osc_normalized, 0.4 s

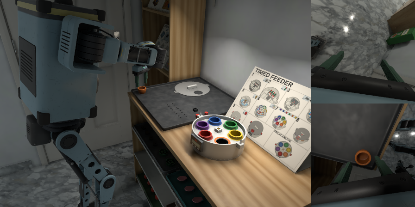R 459 54 871, -1 -1 -100, -97 -24 1, 68. L -17 321 458, -62 17 -76, -26 87 41, 110. Base. Camera -340 -1046 1454, 56 68 -47, 77 -64 -1

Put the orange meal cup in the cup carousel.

[0.004, -0.008, -0.075, 0.000, 0.000, 0.000, -0.24, 0.000, 0.000, 0.000, 0.000, 0.000, 0.000, -1.00, 0.000, 0.000, 0.000]
